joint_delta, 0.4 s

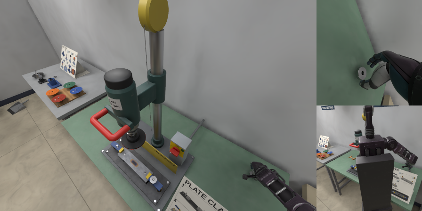R joints 0 52 -25 53 12 -22 46, 340 -568 24, -14 -29 -95, 91 -41 0, 47, tips 13 11 104, 20 71 105, 5 71 105, -8 34 54, -18 33 49. Torso joints 925. Base. Camera 132 -11 789, 72 -6 -69, -8 -100 0

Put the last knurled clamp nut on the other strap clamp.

R539460489413485546482492t500505500i500495500m500496500r500500502l500500502 B500500500
